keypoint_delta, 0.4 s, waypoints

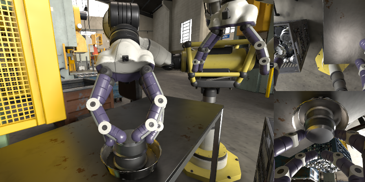R -22 166 286, 4 86 -51, 100 0 8, 69, tips 29 -46 234, 29 49 235, -29 17 227, -29 -18 228. L 365 42 579, 0 100 0, -72 0 69, 202, tips 29 117 235, 29 -117 235, -29 -117 235, -29 117 235. Camera 257, -1 22 98, 100 3 0

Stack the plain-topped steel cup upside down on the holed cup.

R500503500495500500504500501t500498500i500502500m500502500r500498500 L500500500
